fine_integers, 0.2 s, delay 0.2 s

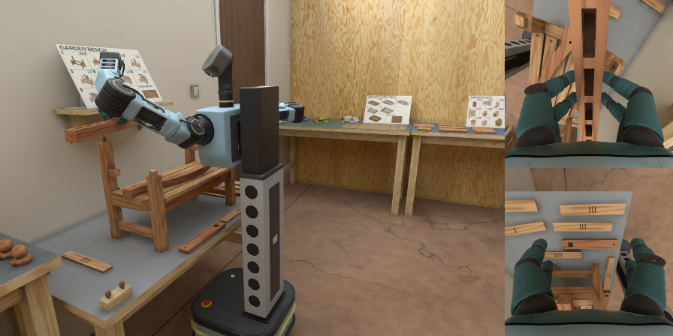R 218 -469 291, 0 0 -100, -100 0 0, 112, tips 19 -66 131, 19 66 131, -19 66 131, -19 -66 131. L 382 283 502, 4 2 -100, 93 36 4, 29, tips 18 23 129, 19 -23 131, -19 -22 131, -19 23 130. Base. Camera -665 1145 648, 45 -85 -27, -89 -46 -3
21793,-46897,29139,22194,-22201,11,11170,1859,-6591,13113,1857,6575,13119,-1857,6576,13119,-1857,-6582,13116,38160,28269,50244,17714,25729,641,2888,1838,2252,12949,1857,-2256,13068,-1857,-2233,13060,-1857,2279,13033,0,0,0

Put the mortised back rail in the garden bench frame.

21778,-46898,29148,22200,-22208,20,11170,1859,-6583,13117,1857,6567,13123,-1857,6567,13123,-1857,-6567,13123,34401,15039,44650,19298,24427,-289,1390,1842,-424,11760,1857,1867,10512,-1857,1888,10502,-1857,-1819,10486,-3,-3,-1
